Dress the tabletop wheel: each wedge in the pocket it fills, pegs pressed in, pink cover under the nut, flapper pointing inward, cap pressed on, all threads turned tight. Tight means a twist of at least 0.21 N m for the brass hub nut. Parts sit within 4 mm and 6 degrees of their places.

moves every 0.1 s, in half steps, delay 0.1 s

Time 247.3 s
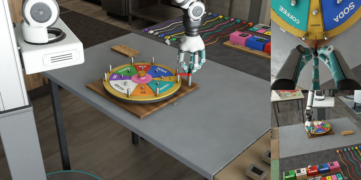C529 R554651575500600500583500555021t500481646i518494646m511515646r489515647l482494647e484516556

R498476496t500505500m497496500r503496500
R499482498t500505500i495502500m497495500r503496500l506502500
R499490498t500505500i495502500m497496500r503496500l505502500
R499498498t500505500m497496500r503496500l505502500
R499502498t500505500i495502500m496495500r503495500l506502500
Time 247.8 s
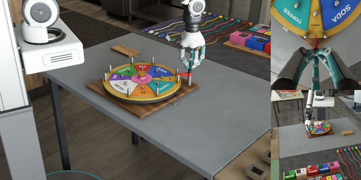C529 R554648575500600500583500555009t500488647i513496647m507510647r492511647l489497647e482514555

R499508498t500505500i494502500m496495500r504495500l507502501
R499512498t500506499i494502499m495493501r505493500l508502501
R499516498t500507499i491503501r505493500
R497518499t500506497i492503496m494492495r506492495l511503496
R496524497t500509494i488504491m492489491r508489490l515505492
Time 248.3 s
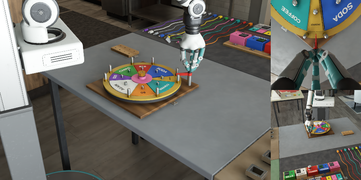C529 R554649575501600500583499555005t500489649i510496651m505508651r493509651l491497651e483515556

R496530497r508489490
hold
R496526500i488504493
hold
hold
R496512500
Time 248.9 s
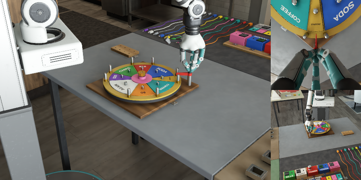C529 R554650574501600499583499555003t500490648i511496648m506507649r495508648l492497651e484516556

R496496500t500507497i491503495m493493495r505493495l510504495
R496474500t500502499i497501498m498497498r502498498l504501498
R496450500t500499500i501500500m501501499r500501500l499500498
R496428497t500497499i503500499m502504498r499502499l496498496
R496420497t500495498i504499498m503505497r497503498l494498496
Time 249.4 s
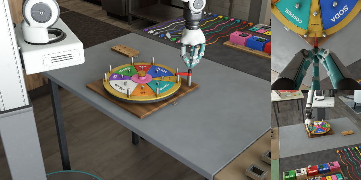C529 R554641575500600500583500555008t500488648i512495649m507509649r493510649l490497650e479511554

R499424498t500492499i506498498m504507498r496505498l492497497
R499434498t500490499i509497499m506508499r494507499l490497499
R499450498t500489500i511497500m507510500r493509500l489496500
R499466498t500489500i511497500m507510500r493510500l489496500
R499482498t500489500i512497500m507510500r493510500l488496500
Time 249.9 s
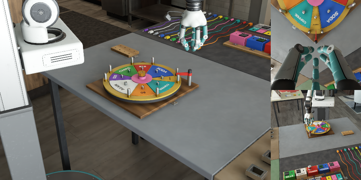C529 R554625575500600500583500555033t500474647i523492646m514519646r486519646l478492647e472505553

Ri508497500r494508500
Ri505498500
hold
hold
hold
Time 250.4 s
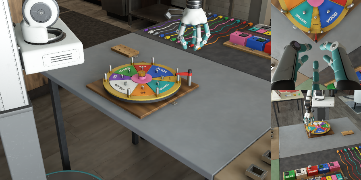C529 R554624575500600500583500555050t500467646i531490646m519526646r480527646l469490647e472504552

hold
hold
hold
hold
hold
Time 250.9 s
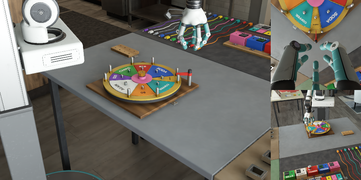C529 R554624575500600500583500555050t500467646i531490646m519526646r480527646l469490647e472504552

done
